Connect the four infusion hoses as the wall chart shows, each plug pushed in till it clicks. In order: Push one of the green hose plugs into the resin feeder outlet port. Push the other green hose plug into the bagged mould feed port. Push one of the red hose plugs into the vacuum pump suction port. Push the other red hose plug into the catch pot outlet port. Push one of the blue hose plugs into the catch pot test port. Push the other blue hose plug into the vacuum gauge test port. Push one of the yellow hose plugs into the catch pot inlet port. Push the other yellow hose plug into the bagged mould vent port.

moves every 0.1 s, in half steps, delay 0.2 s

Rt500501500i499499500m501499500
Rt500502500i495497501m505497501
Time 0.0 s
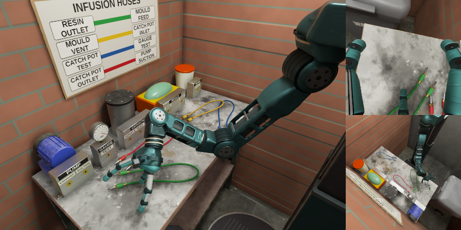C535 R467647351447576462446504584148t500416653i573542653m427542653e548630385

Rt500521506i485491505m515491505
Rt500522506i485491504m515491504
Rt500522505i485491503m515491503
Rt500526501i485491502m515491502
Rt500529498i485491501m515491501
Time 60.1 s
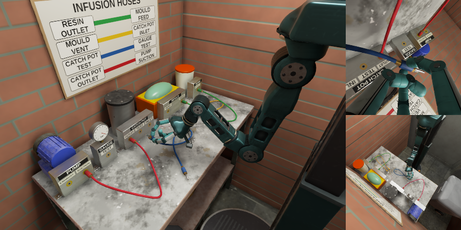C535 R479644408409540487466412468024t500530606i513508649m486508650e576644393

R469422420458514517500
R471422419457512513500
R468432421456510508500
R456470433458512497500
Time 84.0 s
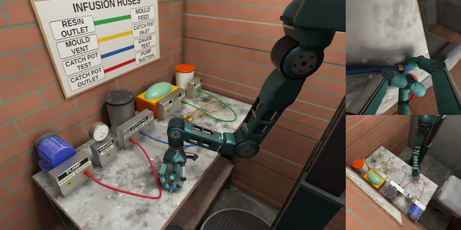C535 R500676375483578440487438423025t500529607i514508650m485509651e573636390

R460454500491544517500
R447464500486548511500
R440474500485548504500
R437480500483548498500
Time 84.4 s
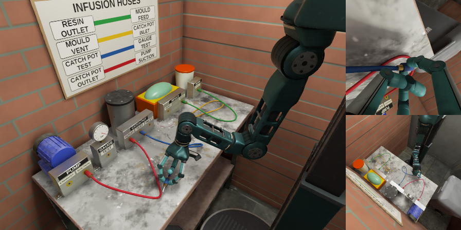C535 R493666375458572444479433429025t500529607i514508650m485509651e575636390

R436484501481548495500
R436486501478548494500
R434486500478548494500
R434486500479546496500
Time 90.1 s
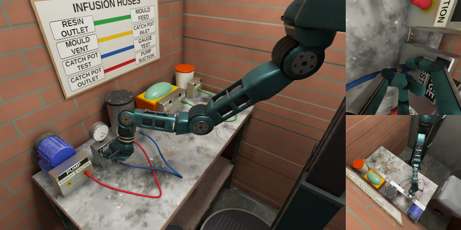C535 R436667403443579523457448574025t500529607i512507649m484509651e526611396

R498498504
R503500500
R508500497
R509500496
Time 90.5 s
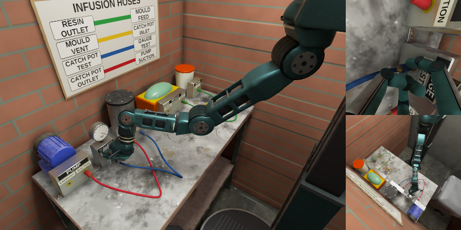C535 R436667403443579523457448574025t500529606i512507649m484509651e527612396

hold
R506500495499500498500
hold
hold
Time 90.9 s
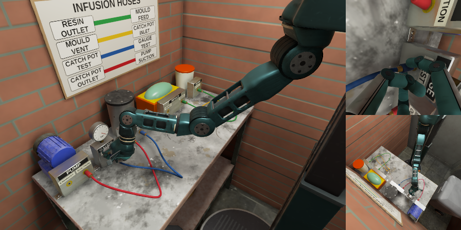C535 R436667403443579523457447574025t500529606i513507649m484509651e528613395

Ri506504499m493504500
Rm494504499
hold
Rt500500501i508505500m495503500
Ri506503503m499501502
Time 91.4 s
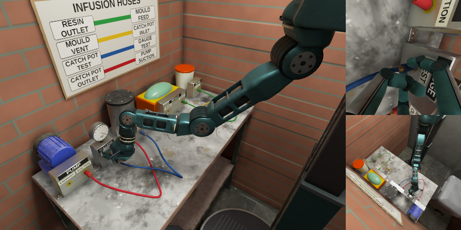C535 R437667402443579523457448574032t500529606i517510648m479512650e528613395

Ri503502504
Ri500500503
hold
hold
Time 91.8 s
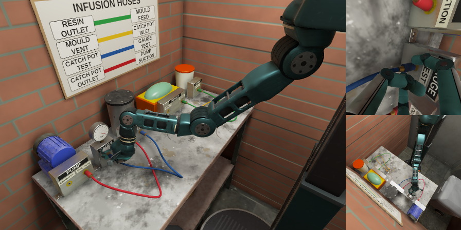C535 R437667402443579523457448574039t500529607i523513652m477513652e528613395

R513476500501498504500
R528454504503492510500
R554448524508480514500
R575458549514468515500
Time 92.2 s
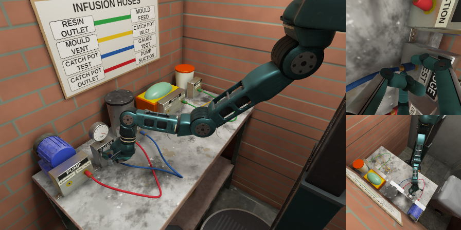C535 R438664402441578522457447573037t500529607i522513652m477513652e532616395

R586478570519462515500m501500500
R586496580522460516500
R584506584527460515500i500500501
R583510583530462513500
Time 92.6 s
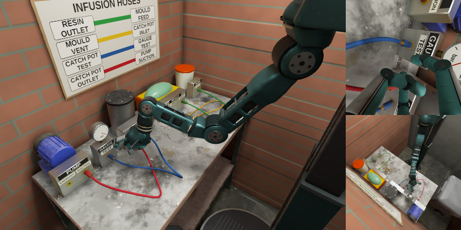C535 R453657412429569515449435556037t500529607i522513652m478513652e548627399

R582510581534464509500
R582510581534464505500
R580508582532464499500
R579508583530464493500
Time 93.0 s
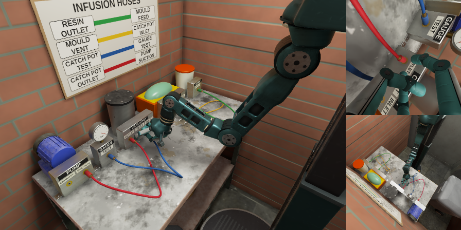C535 R470658429421560508444422526037t500529607i522513653m478513652e563633402

R579508583529464488500
R579508583529464488500
R579508581527464489500
R579506581524464489500
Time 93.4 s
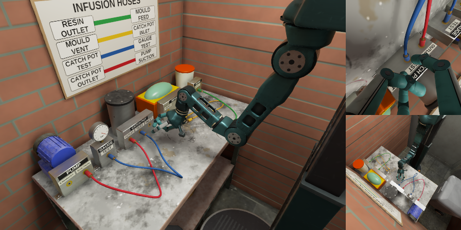C535 R486660446422563500437423495037t500529607i522513653m478513652e568633406

R579506581519464485500
R579506583513462480500
R579508583504460479500
R577508585498460481500
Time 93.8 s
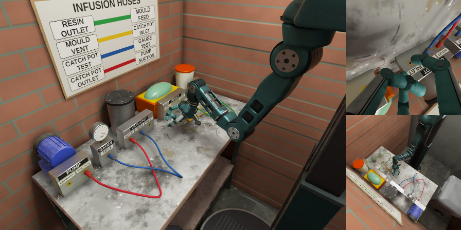C535 R503662462429570491436431467037t500529607i522513653m478513652e569632414

R577508585491460482500
R576508583485460484500
R566506570484466489500
R551504554485472494500
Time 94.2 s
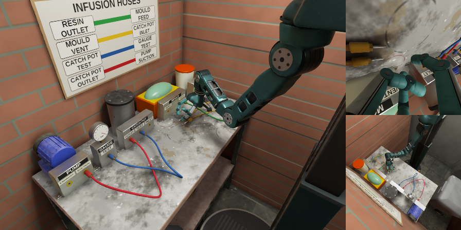C535 R519663479444578470439438451037t500529607i522513653m478513652e568623433

R529502528492484496500
R510500510
hold
hold
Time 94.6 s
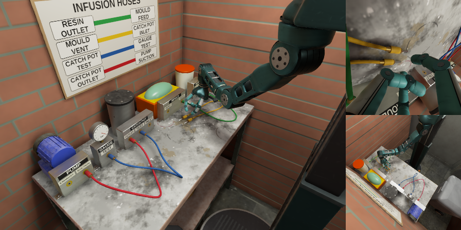C535 R529664488454576455445435447037t500529607i522513653m478513652e568615443

hold
R502516499500498500500
R503532498500496500500
R504546495500494500500
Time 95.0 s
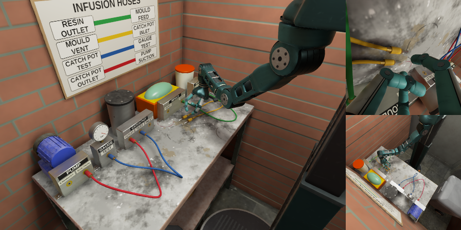C535 R529664488454577455445436447037t500529607i522513653m478513652e568616443

R502546496500494500500
R500542497
R500534500
R500524500
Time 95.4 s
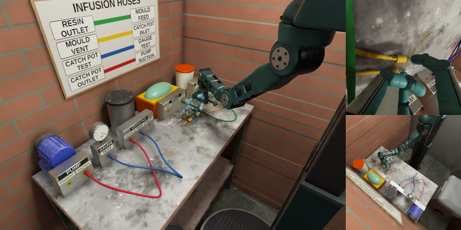C535 R529674487456576453447435445037t500529607i522513653m478513652e568616443

R500514500
R500506500
hold
hold
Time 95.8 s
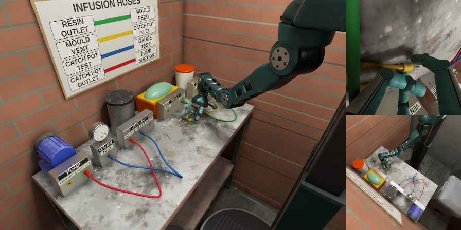C535 R529678487456576453447435445037t500529607i522513653m478513652e568616443

Ri492496500m506496501
Ri487493495m513493495
Ri487492494m513492494
Ri487492493m513492493
Ri487493493m513493493
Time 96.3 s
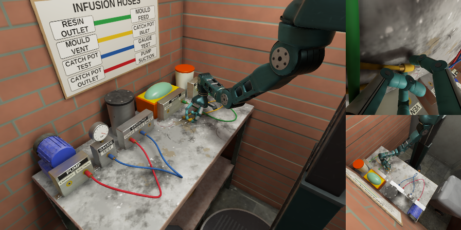C535 R529678487456576453447436445026t500529607i515509651m484509651e568616443

hold
hold
Rm513493493
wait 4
R498476497507504502500
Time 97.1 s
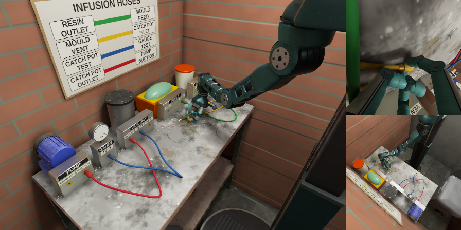C535 R529678487456576453447436445025t500529607i514508651m485508650e568616442

R494454489514510505500
R489448468514524505500
R480456450509538506500
R472470436506548508500
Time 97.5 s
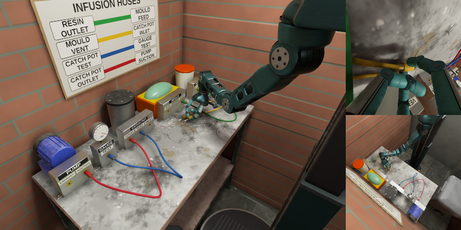C535 R528671485451579463444438445025t500529607i514508651m485508651e570622435

R468482431504548512500
R466492425502546516500
R463498422499546518500
R461500416493544520500
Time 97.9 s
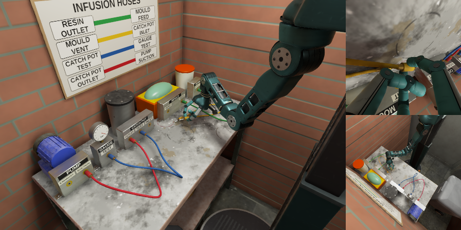C535 R521666472436575485433436463025t500529607i514508651m485509651e574631417

R459500413484542522500
R454500407477538523500
R452500404472534519500
R451500402468530517500
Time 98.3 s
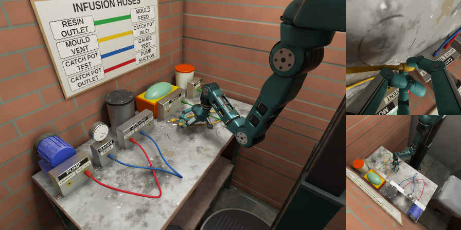C535 R512666455424565500436424489025t500529607i514508650m485509651e580636400

R451498402464528515500
R451498402460524513500
R451500402457522510500
R450500405457522510500
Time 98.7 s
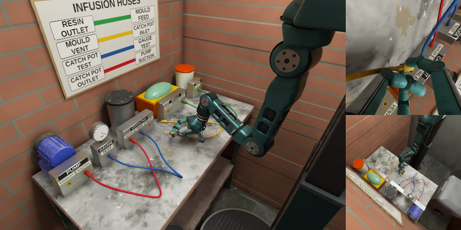C535 R502666434418557502445419520025t500529607i513508650m485509651e585637392

R450500408458520507500
R446496426461518505500
R449494456465518504500
R469494519471520502500
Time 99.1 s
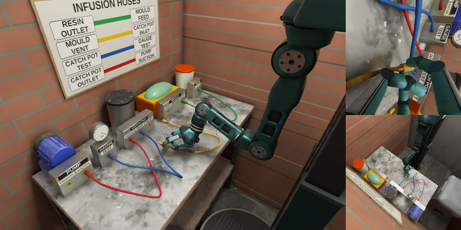C535 R492665416415553498454427550025t500529607i513508650m484509651e586637390

R494496578476520501500
R505496609477518500500
R504500615477516500500
R490508608481508495500
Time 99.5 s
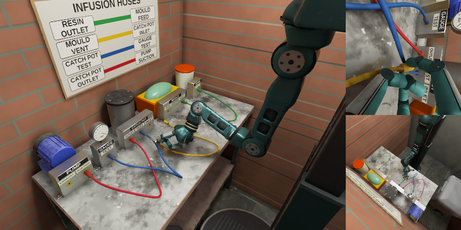C535 R488664426415552500462438569025t500529607i513508650m484509651e580637396

R475518597484498489500
R471516567483496485500
R478512534482498483500
R489506508488500487500
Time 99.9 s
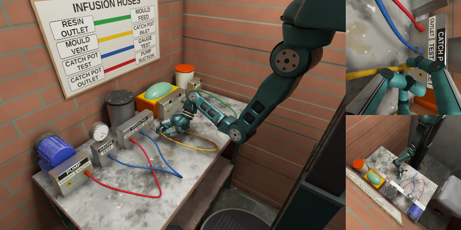C535 R485667445418556494460450577025t500529607i513508650m484509651e568632412

R497500500
hold
hold
hold
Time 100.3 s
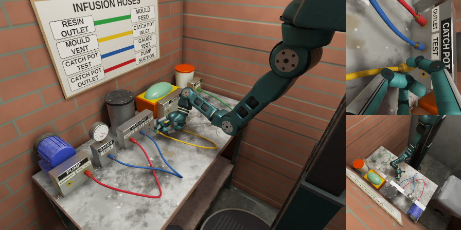C535 R483668446421561491457457579025t500529607i513508650m484509651e564630416

R504500515498508497500
R508498527495514494500
R505496526494516492500
R496494518494516492500
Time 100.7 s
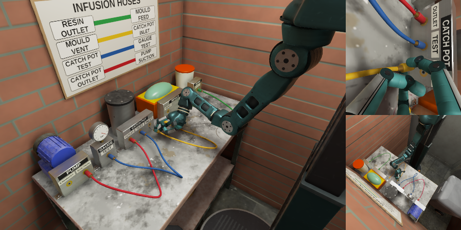C535 R484668449422562494460459582025t500529607i513508650m484509651e564629417

R494496509
R497498502499504498500
hold
hold
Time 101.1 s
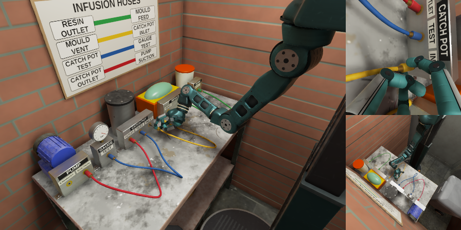C535 R484667452424565498465462586025t500529607i513508650m484509651e564629418

R503500500499502498500
R501500502
R498500501
R495500504
R492500506
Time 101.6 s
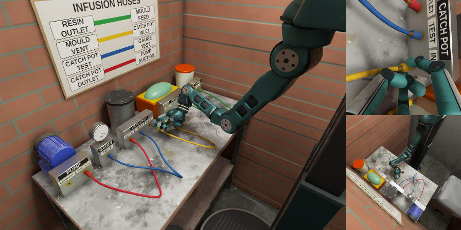C535 R484667452424565498466463586025t500529607i513508650m484509651e563629418

R489500508
R490498507
hold
R500500500
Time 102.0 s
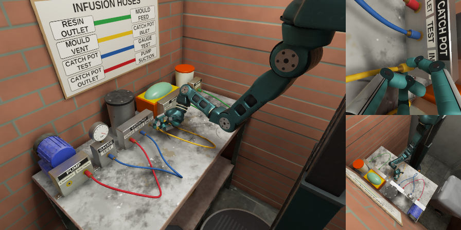C535 R482667453424565498466463586025t500529607i513508650m484509651e562628419

hold
hold
hold
R492500506
R484500512
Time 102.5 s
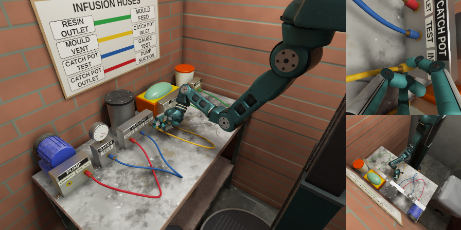C535 R482667453424565498466463586025t500529607i513508650m484509651e562628419

R479500516
R479500516
R479500516
R478498517
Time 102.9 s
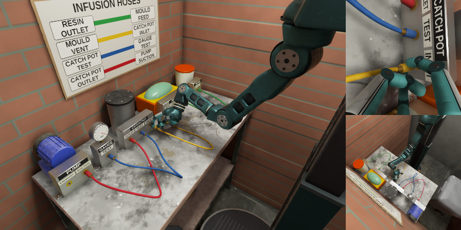C535 R479667455425566497465464586025t500529607i512507649m484509651e559625422

R476498518
R481502515
R488500511
R490500510
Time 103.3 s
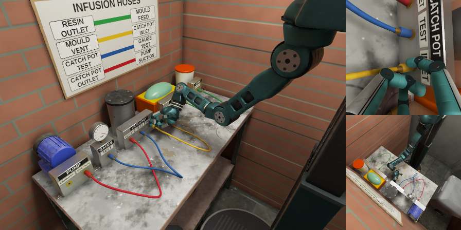C535 R476667457425566497465464586025t500529607i512507649m484509651e557623424

hold
hold
hold
R495500506
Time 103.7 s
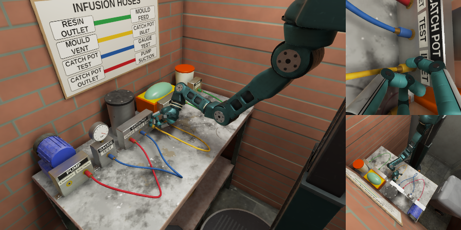C535 R476667457425566497465464586025t500529607i512507649m484509651e557623424

R500500503
R504500499
R508502497
R508502497
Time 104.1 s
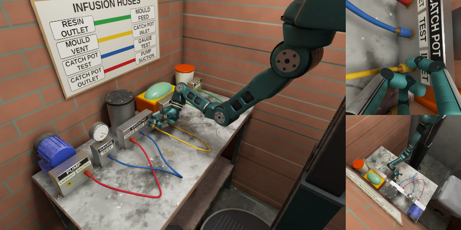C535 R477667457424565498466463586025t500529607i513507650m484509651e558624424

R506500495
Rt500500499
R505502496499500498500
hold
hold
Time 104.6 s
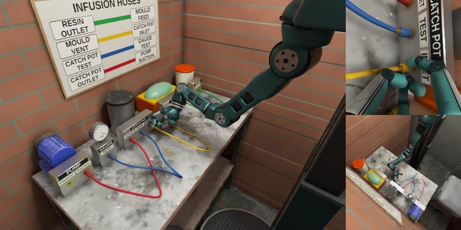C535 R477667457424565498466463586025t500529606i513508650m484509651e558625423

Rt500500501i505503499m496502499
Ri506504499m494504499
Ri506504499
Ri506504499m492504500
Ri506503502m497502502
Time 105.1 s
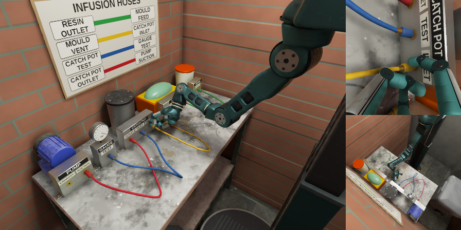C535 R478667456425566498466463586032t500529607i518510649m480512650e558625423

Ri503502503m500500502
Ri500500503
hold
hold
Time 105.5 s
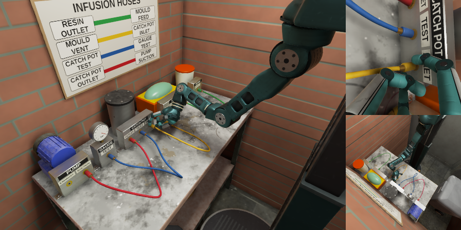C535 R478667456425566498466463586038t500529607i523513652m477513652e558625423

R510482500512500509500
R522468503525500516500
R535462513540502507500
R543466527551506494500
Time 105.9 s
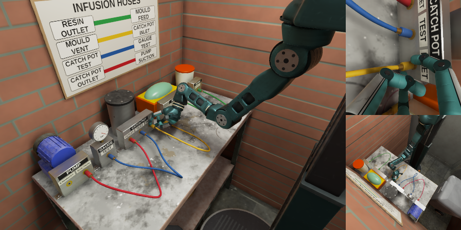C535 R480663457421561505468452582037t500529607i522513652m478513652e562627419

R547480542555508483500
R547498552554510479500
R544510562550510470500
R543518563545510463500
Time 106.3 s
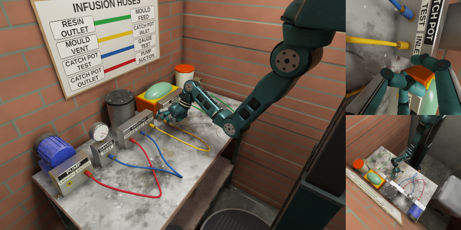C535 R489660465427562529466430563037t500529607i522513652m478513652e567631412

R534516555532508463500
R526514541519504468500
R514506522510502480500
R506504508
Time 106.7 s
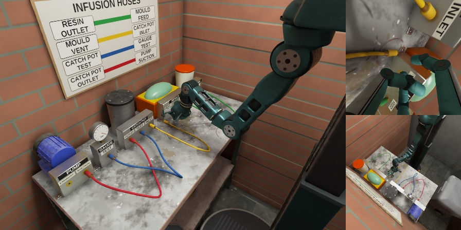C535 R497663477445568548451427548037t500529607i522512652m478513652e564631413

hold
R500500500
R498502501
R493514500496496498500
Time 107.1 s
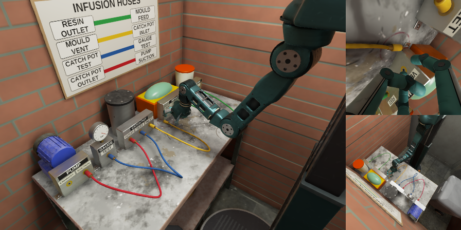C535 R498664478448569549449428547037t500529607i522512652m478513652e564630413

R488530501492490493500
R487542502490484490500
R490548503490484490500
R494544502492488493500
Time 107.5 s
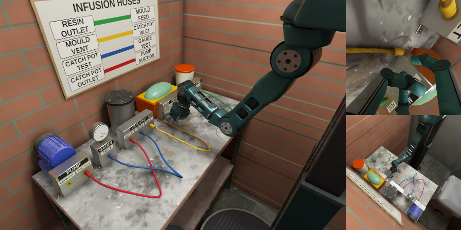C535 R496669478447573543443432546037t500529607i522512652m478513652e561629415

R497536500
R500524500499498498500
R502516499
hold
